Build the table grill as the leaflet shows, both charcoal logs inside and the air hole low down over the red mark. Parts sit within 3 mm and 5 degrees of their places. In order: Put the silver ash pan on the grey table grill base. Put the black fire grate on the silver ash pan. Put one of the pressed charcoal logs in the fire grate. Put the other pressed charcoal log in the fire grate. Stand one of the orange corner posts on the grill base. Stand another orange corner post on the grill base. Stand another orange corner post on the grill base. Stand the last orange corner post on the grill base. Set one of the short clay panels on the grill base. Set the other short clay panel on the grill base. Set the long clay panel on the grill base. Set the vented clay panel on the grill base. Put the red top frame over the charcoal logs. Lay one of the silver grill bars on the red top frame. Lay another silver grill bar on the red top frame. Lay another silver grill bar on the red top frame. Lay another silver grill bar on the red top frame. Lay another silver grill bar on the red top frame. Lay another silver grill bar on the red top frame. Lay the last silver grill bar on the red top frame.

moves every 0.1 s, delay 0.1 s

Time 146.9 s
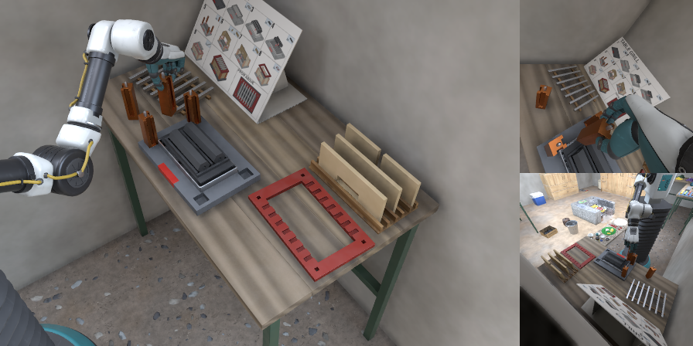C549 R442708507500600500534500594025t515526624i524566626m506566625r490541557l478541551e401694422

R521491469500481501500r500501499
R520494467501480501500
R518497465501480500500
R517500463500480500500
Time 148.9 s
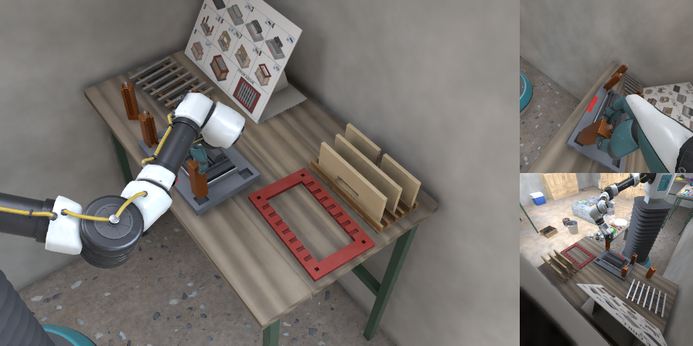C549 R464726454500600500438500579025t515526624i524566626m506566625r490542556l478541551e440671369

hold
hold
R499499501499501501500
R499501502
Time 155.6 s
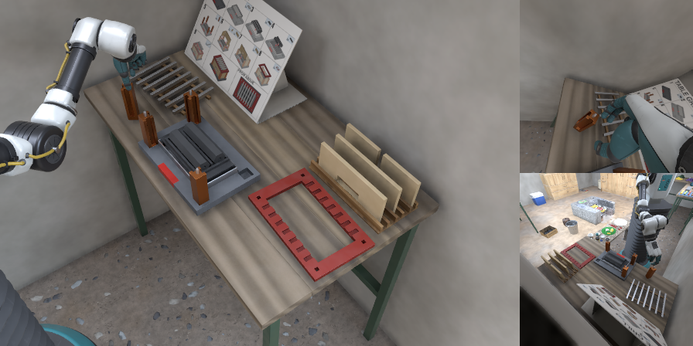C549 R411723530499600499489501599042t515518624i524576626m506576625r490540566l479539559e384689435

R492516510501504499500
R498512502
R499506500
R499502500
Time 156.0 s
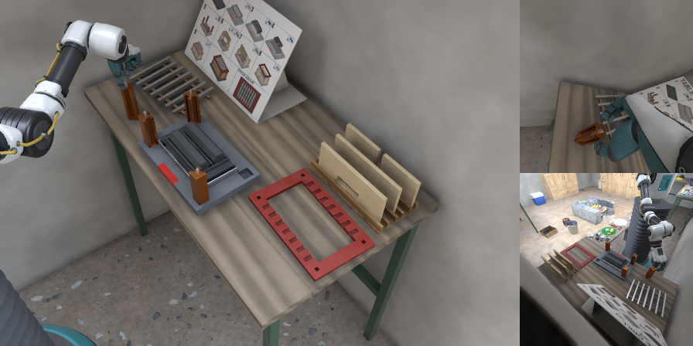C549 R406730536500600500496500600042t515518624i524576626m506576625r490540566l479539559e379685439

hold
hold
R499499499
hold
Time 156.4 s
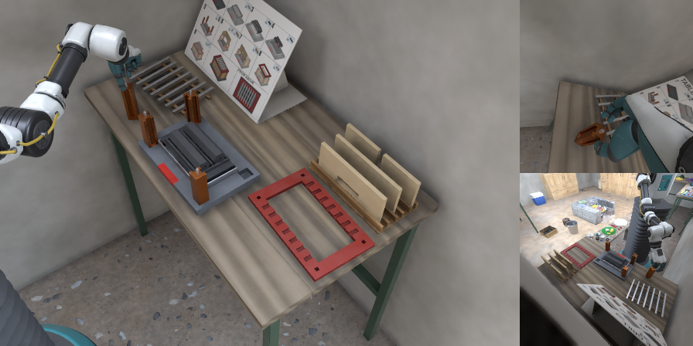C549 R406731537500600500496500600042t515518624i524576626m506576625r490540566l479539559e379685439

hold
hold
R500500498
R500503498
R500508498
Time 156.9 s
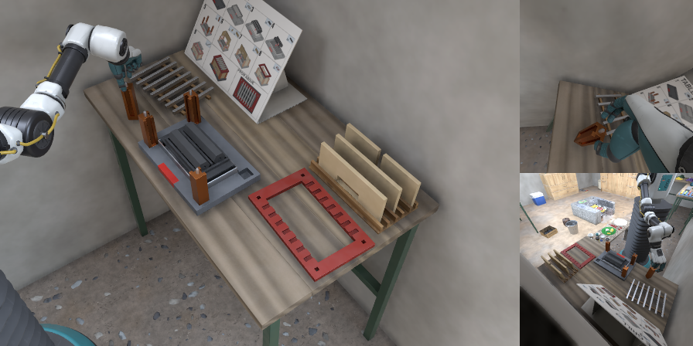C549 R407732537500600500496500600042t515518624i524576626m506576625r490540566l479539559e379685439

R500511499
R499512499
R499510499
R498508499
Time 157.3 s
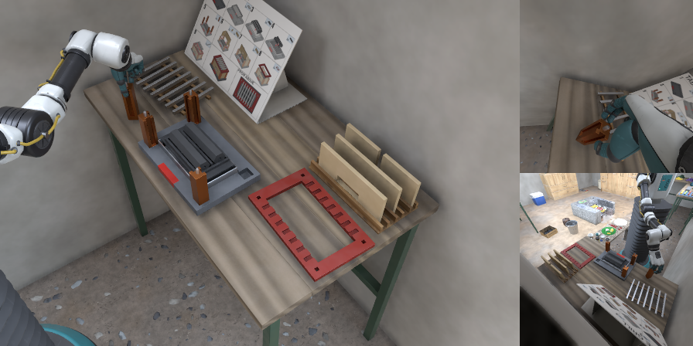C549 R407737537500600500496500600042t515518624i524576626m506576625r490540566l479539559e380685439

R498506499
hold
hold
R499498499
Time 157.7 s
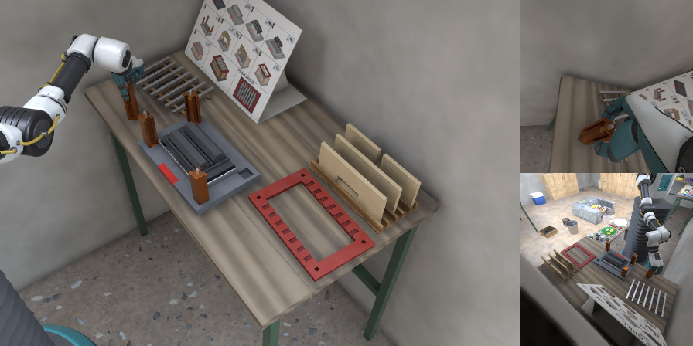C549 R407740537500600500496500600042t515518624i524576626m506576625r490540566l479539559e379685439

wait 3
Rt500505500i500494500m500495500
hold
Rt500505500i500494500m500495500
Rt500504500i500494500m500494500
Rt500504500i500494500m500495500
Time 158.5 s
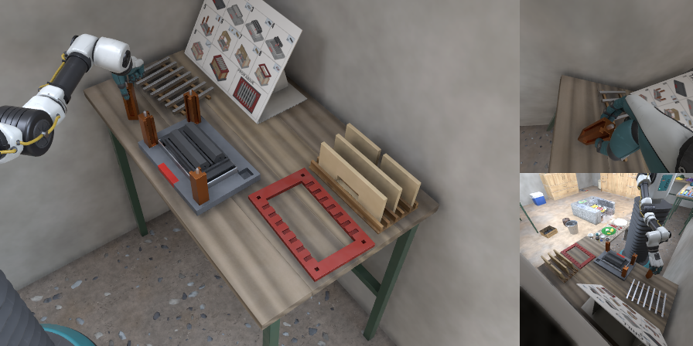C549 R407739537500600500496500600033t515523624i524570626m506571625r490540566l479539559e379685439

Ri499494500m500494500
Rt500504500i499494500m500494500
Rt500499500i500499500m500494500
Rt500503499i500497499m500498499
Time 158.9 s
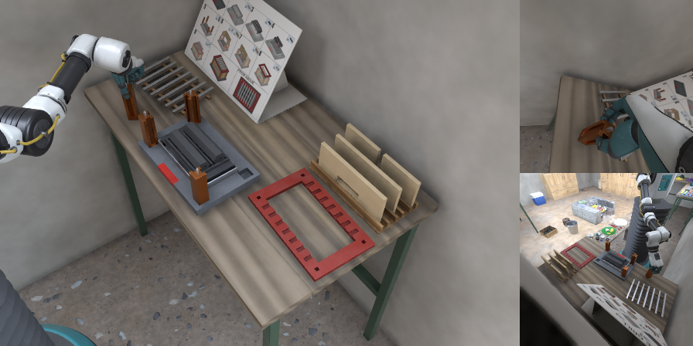C549 R407739537500600500496500600024t515526624i524564626m506565626r490540566l479539559e379685439

Rt501510498i499495498m500497498r500500498l500500499
Rt502517495i499492497m499494496r500500497l500500497
Rt502517496i499492498m499493497l501500497
R499492498500501500500i499491498m499492497r500500497
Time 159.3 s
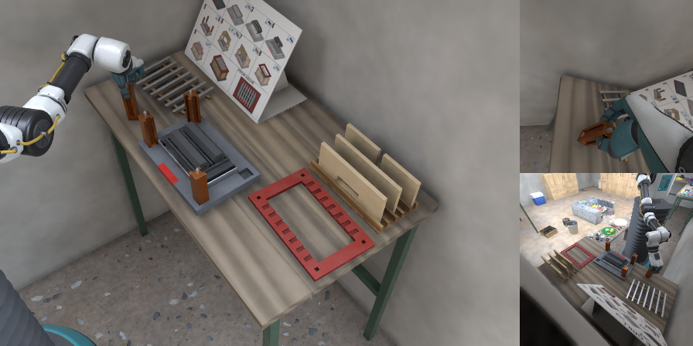C549 R407740537500600500496500600020t515527624i524562625m506563625r490540564l479539558e379685439

R500482498500502500500i499491497m500492497r500500497l501501498
R503469496500504500500i498490497l500500498
R510459491500506500500m500493497r500500497l500500498
R519458484500509500500t501516495l500500498
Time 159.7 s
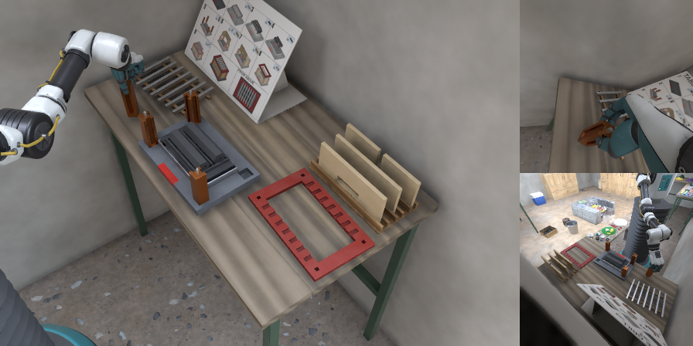C549 R407733536500600500499500600019t515528624i524562625m506562625r491540561l479540555e379686438

R528460477500511500500i499491497r500500497l500501498
R535466472500512500500
R540473469500513500500
R542478467499513500500r499501498l500501498
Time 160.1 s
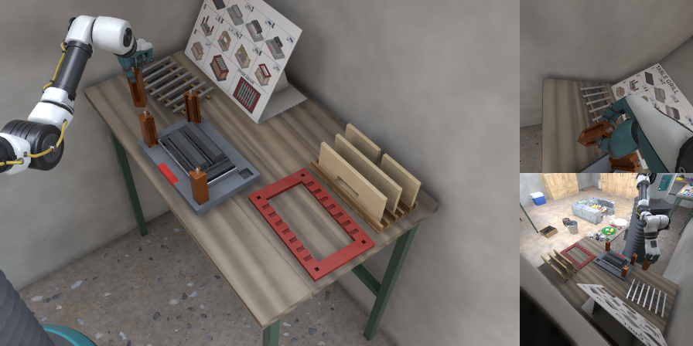C549 R419718528500600500514500599019t515528624i524562625m506562625r491540558l479541553e385690433

R542482467499513500500
R542485467500513500500
R544488466500513500500r500502499
R544491465500513500500
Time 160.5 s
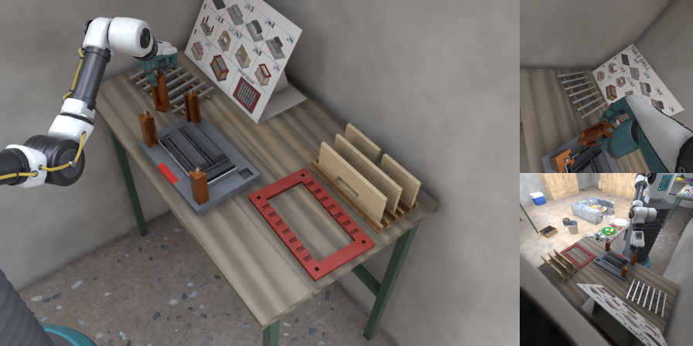C549 R437711515500600500533500595019t515528624i524562625m506562625r490541556l478542551e397693425

R544493465500513499500
R543495466499513499500
R543496466499513500500
R544499466500514500500
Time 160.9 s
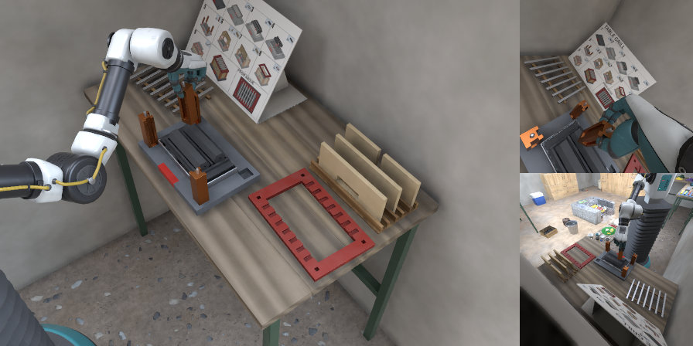C549 R457709500500600500550500587019t515528624i524562625m506562625r490543556l478542551e410693415

R544502466500514500500
R543506466500513500500
R542510467500512499500
R538516469500512499500
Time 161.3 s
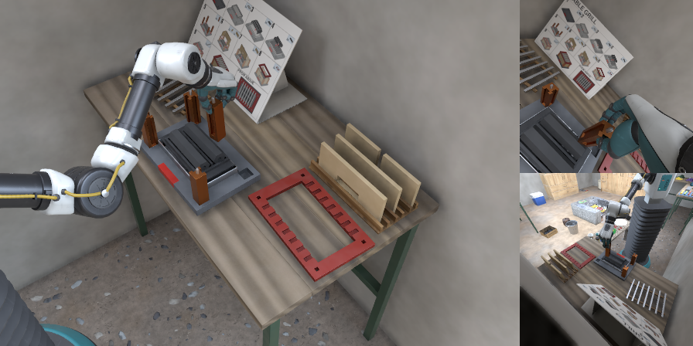C549 R476711487499600500566500575019t515528624i524562625m506562625r490543556l478542551e421690404

R530523475500511500500
R520525483500509500500
R509522491500506499500
R502515497
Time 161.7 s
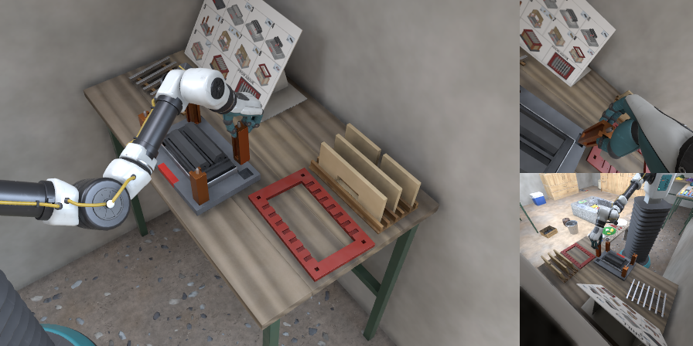C549 R490721476499600500577501564019t514528624i524562625m506562625r490543556l478542551e425689397

R499509499
R499502499500501500500
hold
R499498499
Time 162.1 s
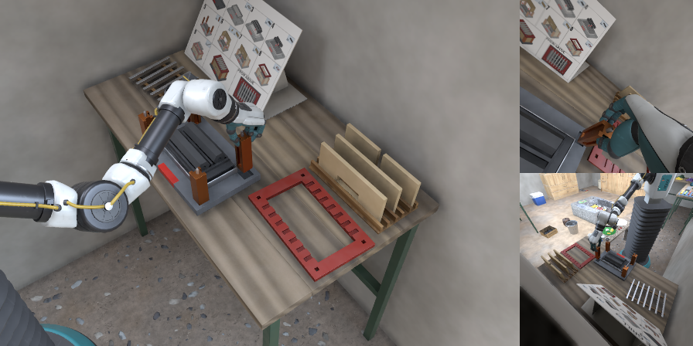C549 R491726476500600500579500562019t515528624i524562625m506562625r490543556l478542551e423691397

R498498499
hold
hold
hold
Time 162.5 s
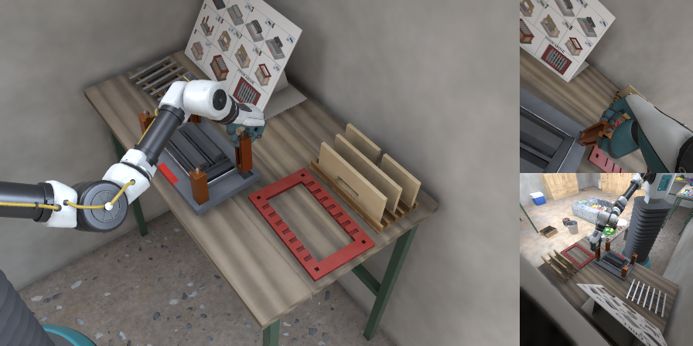C549 R491726476500600500579500561019t515528624i524562625m506562625r490543556l478542551e423691397

R502499500500500501500
R503501502500500502500
R502503502500501502500
R499505500
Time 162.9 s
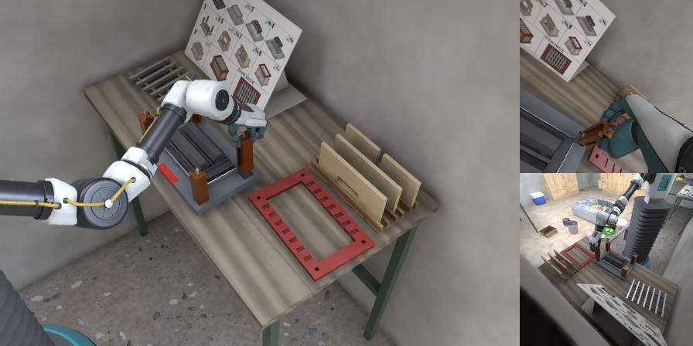C549 R492727476498600500579502561019t514528624i524562625m506562625r490543556l478542551e423690399

R498505499500500500500
R498505498
R499504498
R499504499m500494498
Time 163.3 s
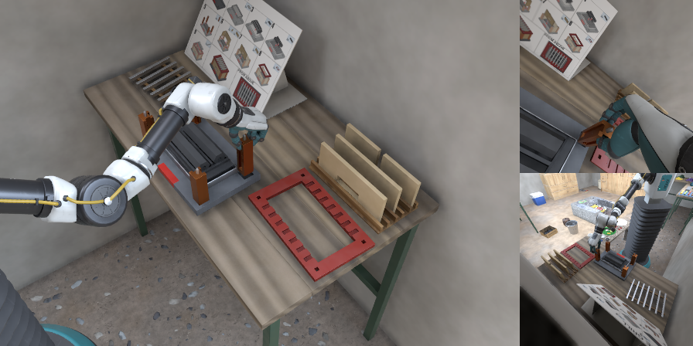C549 R492730477497600500579502561019t514528624i524562625m506562625r490543556l478542551e422691400

R498502500
R498501500
R499500499
R499500498
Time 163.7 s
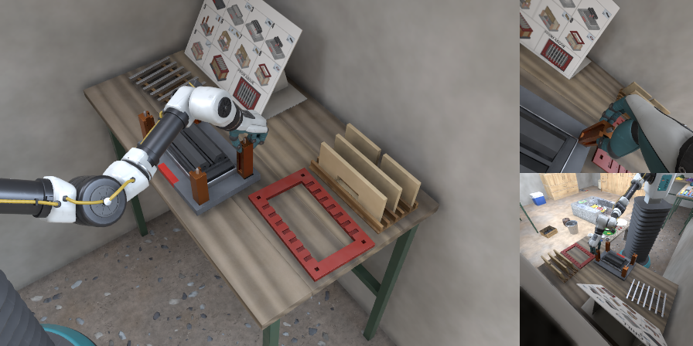C549 R492733477497600500579502561019t514528624i524561625m507562625r490543556l478542551e422691400

hold
R498500499
hold
hold
R499497499
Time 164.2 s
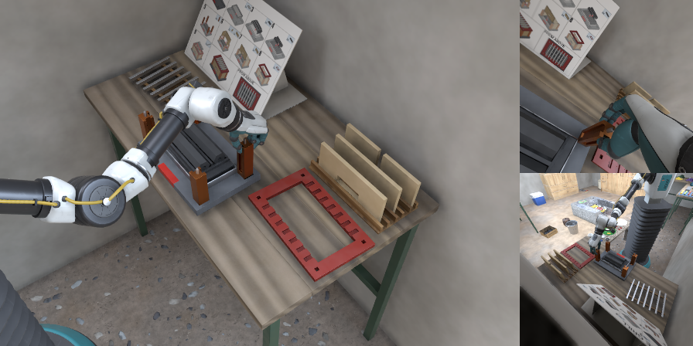C549 R492733476497600500579502561019t514528624i524561625m507562625r490543556l478542551e422691400

R499494499
R499493500500501499500t503516496
R499492500
R499493499499501499500
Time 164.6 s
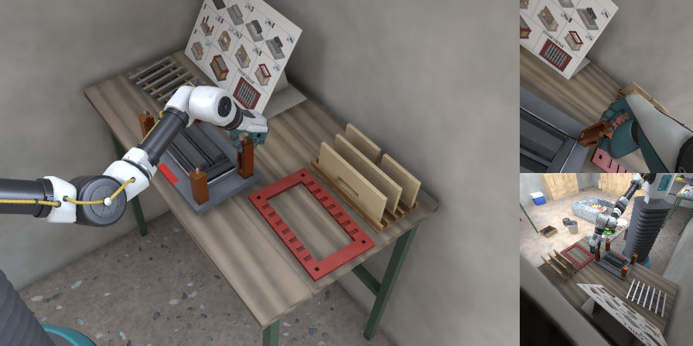C549 R493732477498600500580502560019t514528624i524561625m507562625r490543556l478542551e422691400

hold
R499496499500501500500
hold
hold
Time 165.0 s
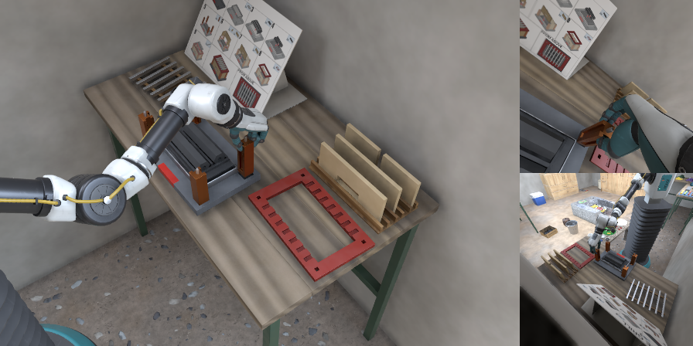C549 R493731477498600499580502559019t514528624i524561625m507562625r490543556l478542551e422691401

hold
hold
R497497498500501499500
R496497498499502498500
R497499499
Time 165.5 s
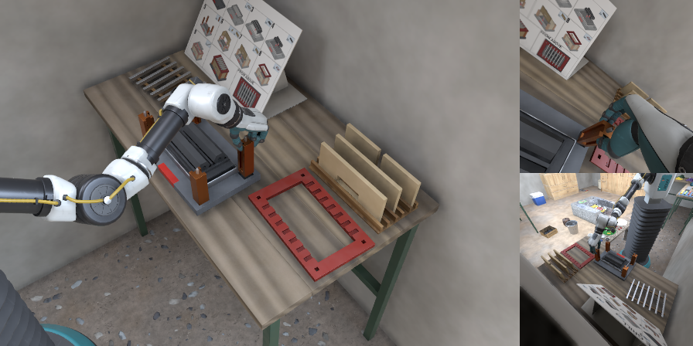C549 R493731477498600499581502559019t514528624i524561625m507562625r490543556l478542551e422691401

R498500500
R499502499
R499501499
R498501499
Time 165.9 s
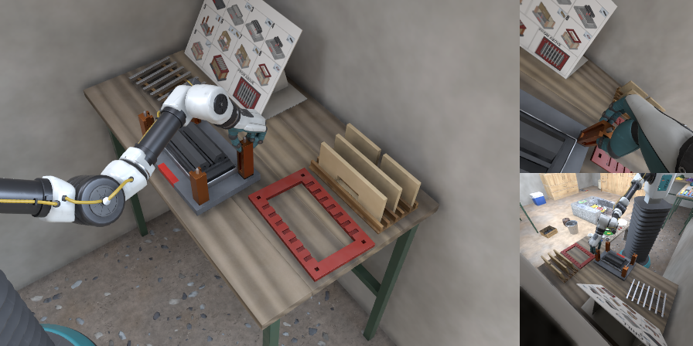C549 R492732477500600498582501558019t514528624i524561625m507562625r490543556l478542551e421692401

hold
R498499499
hold
hold
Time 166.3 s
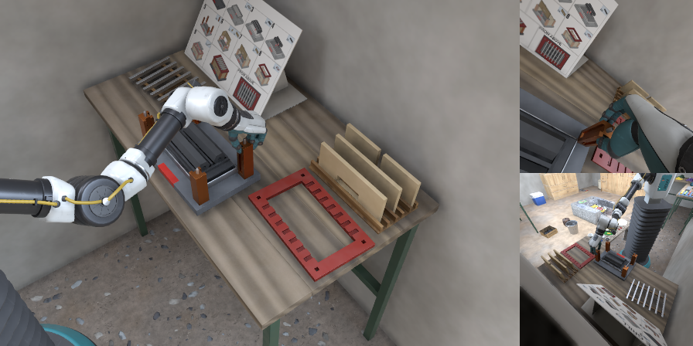C549 R492733477500600498582501558019t514528624i524561625m507562625r490543556l478542551e421692401

Rt504516495m499493497
hold
hold
R499498498
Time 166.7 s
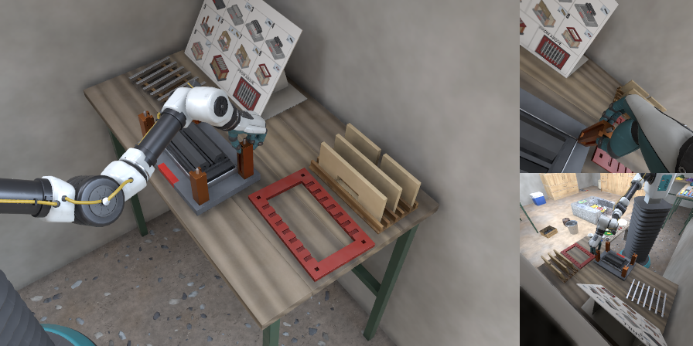C549 R492733477500600498582501558019t515528624i524562625m506562625r490543556l478542551e421692401

R499499498501500500500
R499501499
R499503499
R498504499
